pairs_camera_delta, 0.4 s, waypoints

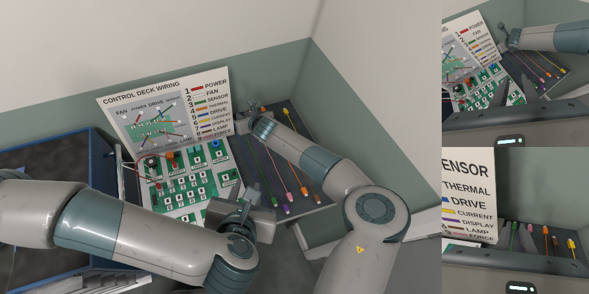R 86 -128 913, -21 -31 93, 95 -29 11, 23. L 66 100 568, 21 -27 94, 97 18 -16, 35. Base. Camera 805, -5 -49 -87

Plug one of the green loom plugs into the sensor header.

R: position x=-4 y=-1 z=+34 rotation rx=+0.2 ry=+0.3 rz=+0.3 grip=+3 | L: position x=+0 y=+0 z=+0 | base forward=+0 left=+0 turn_left=+0.0
